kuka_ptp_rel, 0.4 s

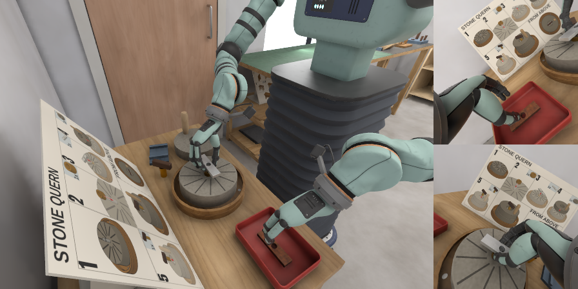R joints 37 14 -55 84 26 -70 93, 479 43 890, 5 30 -95, 100 1 5, 17, tips 14 22 104, 19 52 106, 4 52 105. L joints 7 42 -23 103 44 -56 50, 443 268 874, 6 -20 -98, -100 2 -7, 36, tips 13 -15 105, 18 -63 105, 4 -64 105. Torso joints 372. Base. Camera 681 425 1262, -42 -70 -58, -86 51 1

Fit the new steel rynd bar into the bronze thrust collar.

R: PTP_REL {A1 -0.07, A2 0.03, A3 -0.03, A4 0.00, A5 -0.08, A6 0.10, A7 -0.01}
R: GRIP(2.2)
L: PTP_REL {A1 0.04, A2 0.20, A3 0.16, A4 0.46, A5 0.29, A6 -0.50, A7 0.27}
L: GRIP(36.1)
